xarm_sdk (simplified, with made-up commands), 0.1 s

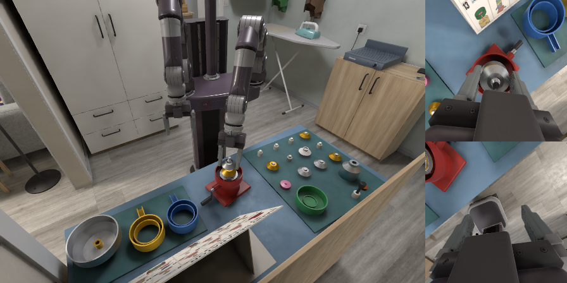R 310 -245 211, 14 -3 -99, -21 -98 0, 94. L 498 -101 156, 35 -22 -91, -55 -83 -1, 57. Base. Camera 1025 -317 740, -74 21 -64, 29 96 -1
right.set_servo_cartesian([309.7, -244.7, 210.7, 179.9, -8.3, -12.0])
right.set_gripper_position(850)
left.set_servo_cartesian([498.2, -101.4, 156.5, -179.7, -24.2, -33.5])
left.set_gripper_position(515)
base.move(0.0, 0.0, 0.0)

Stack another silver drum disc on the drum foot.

right.set_servo_cartesian([309.9, -244.7, 210.6, 179.9, -8.3, -12.0])
left.set_servo_cartesian([498.3, -101.1, 131.3, -179.7, -24.5, -33.5])
left.set_gripper_position(476)
